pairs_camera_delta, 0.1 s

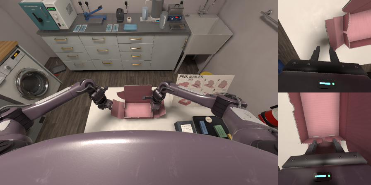R 106 116 811, -11 49 86, -3 -87 49, 54. L -236 114 742, 2 49 87, 96 24 -15, 32. Base. Head 0 60. Camera 838, 0 -50 -87

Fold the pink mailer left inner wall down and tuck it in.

R: position x=+0 y=+11 z=+7 rotation rx=-0.4 ry=+0.0 rz=+0.1 grip=+1 | L: position x=-19 y=+4 z=+13 rotation rx=-0.6 ry=-4.8 rz=-6.5 | base forward=+0 left=+0 turn_left=+0.0
